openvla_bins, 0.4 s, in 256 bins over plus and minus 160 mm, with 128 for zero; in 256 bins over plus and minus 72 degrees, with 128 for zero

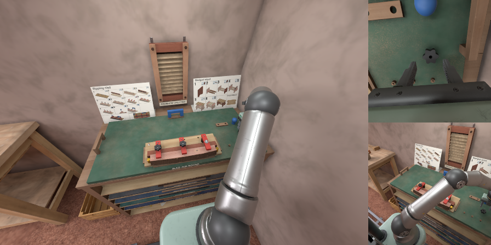R 418 30 870, 0 73 69, 98 -13 14, 55. Base. Camera 718, 0 -73 -69

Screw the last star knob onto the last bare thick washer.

130 137 137 128 128 128 127 128 128 128
